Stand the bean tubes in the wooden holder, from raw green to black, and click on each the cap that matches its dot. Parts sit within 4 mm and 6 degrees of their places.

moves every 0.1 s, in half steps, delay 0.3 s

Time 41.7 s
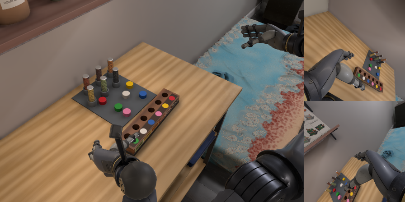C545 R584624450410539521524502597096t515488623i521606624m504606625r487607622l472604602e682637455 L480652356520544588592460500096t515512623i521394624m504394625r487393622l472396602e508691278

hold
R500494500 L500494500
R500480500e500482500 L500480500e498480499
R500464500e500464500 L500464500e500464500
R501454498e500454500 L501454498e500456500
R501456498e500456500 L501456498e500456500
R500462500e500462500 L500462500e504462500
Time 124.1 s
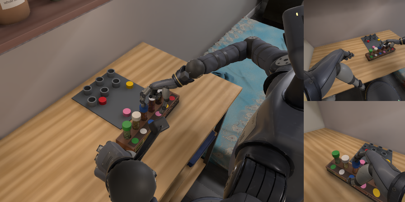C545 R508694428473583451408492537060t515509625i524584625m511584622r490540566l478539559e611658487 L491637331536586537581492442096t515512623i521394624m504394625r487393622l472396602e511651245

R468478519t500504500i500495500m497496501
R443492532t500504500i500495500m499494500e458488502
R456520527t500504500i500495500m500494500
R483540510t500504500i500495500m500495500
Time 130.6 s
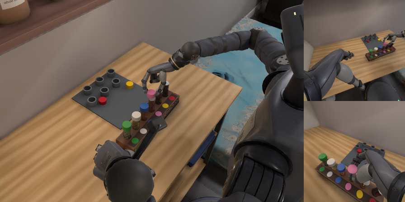C545 R507689445479584450408500538030t515523624i524568626m506568626r490541557l479540552e616649489 L491637332536585537581492442096t515512623i521394624m504394625r487393622l472396602e511650245

hold
R498502499502500501500
R496506500504500502500
R498508499
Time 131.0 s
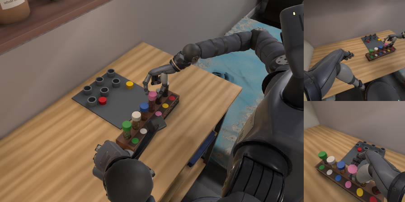C545 R508691445480584450407500538030t515523624i524568626m506568626r490542556l478541551e616650489 L491637332536586537581492442096t515512623i521394624m504394625r487393622l472396602e511650245

R500510500
R500512500
R500512500
R500508500
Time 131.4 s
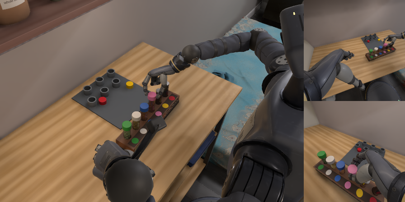C545 R507692445479585451407499538030t515523624i524568626m506568626r490542556l478541551e616650489 L491637332536586537581492442096t515512623i521394624m504394625r487393622l472396602e511650245

hold
hold
hold
R500508500t500505499i500497499m500497499
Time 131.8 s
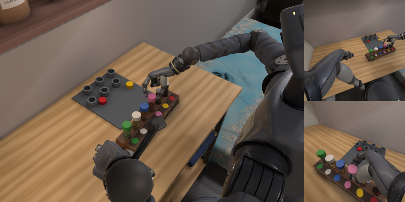C545 R507694445479585451407499538030t515523624i524568626m506568626r490542556l478541551e616651489 L491637332536586537581492442096t515512623i521394624m504394625r487393622l472396602e511650245

R500514500t500501500i500499500m500499500
R500512500t500499500i500502500m500502500
Rt500498500i500503500m500503500
Rt500497500i500504500m500504500
Rt500493500i500509500m500508500r500499502l500499501
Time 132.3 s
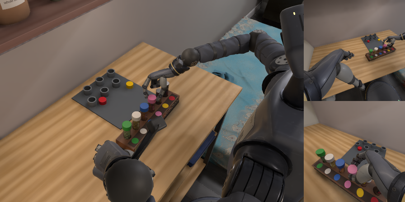C545 R507696445479585451407499538032t514522625i524569626m506568626r490542556l478541551e616652489 L491637332536586537581492442096t515512623i521394624m504394625r487393622l472396602e511650245

R500494500t500488500i500514500m500514500r500497503l501497503
R503486499t500491500r500499506l501498505
R514472493i500505499m500506499r500500504
R526464485r500500503
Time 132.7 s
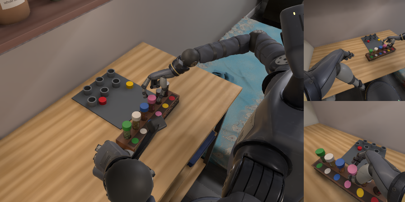C545 R507696445479585451407499538045t514517625i524576626m506576626r490541557l478541552e616652489 L491637332536586537581492442096t515512623i521394624m504394625r487393622l472396602e511650245

R538476477t501499500r500500502l500500502
R541496476r500500502e528484501
R527510483r500500502l500500502
R509520493r500500502
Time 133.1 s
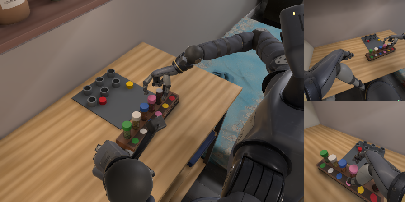C545 R511690443479585451407499538060t514509625i524584625m506584625r490540562l479539556e618650489 L491637332536586537581492442096t515512623i521394624m504394625r487393622l472396602e511650245

R503538499r500500502l500500502
R502550501
R503550499
Rm498503505
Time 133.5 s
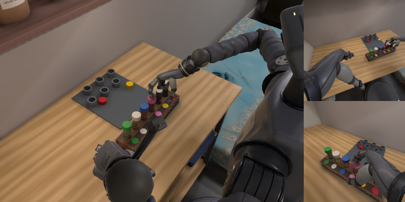C545 R516692440478584451407498538060t515509625i524584625m507583624r490540565l478539558e622648489 L491637331536586537581492442096t515512623i521394624m504394625r487393622l472396602e511650245

Rm497503506
Rm496503506
R504534500t500503500i500495501m495499506
R504504500t500504499i500494500m495497504
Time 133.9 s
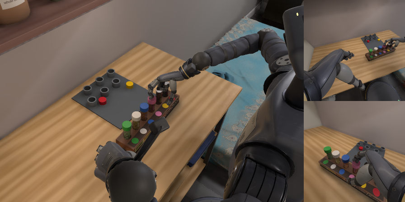C545 R515694440475584452408493538059t515509625i524584625m511582621r490540566l478539560e623650489 L491637331536586538581492442096t515512623i521394624m504394625r487393622l472396602e511651245

R497474503t500504500m496497503
R466478518t500505500i500495500m497496501
R442496534t500505500i500495500m499495500
R459526526i500495500m500495500
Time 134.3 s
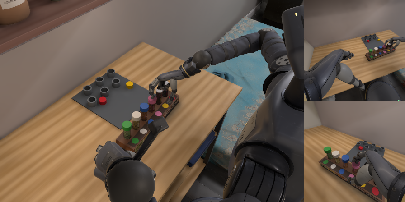C545 R516692440477585452408496538053t515512624i524579625m508581625r490540566l478539560e623649489 L491637331536586537581492442096t515512623i521394624m504394625r487393622l472396602e511651245

R485542509t500504500i500495500m500495500
R500532500t500504500i500495500m500495500
R503512499t500504500i500495500m500495500
Rt499504500i500495500m500495500
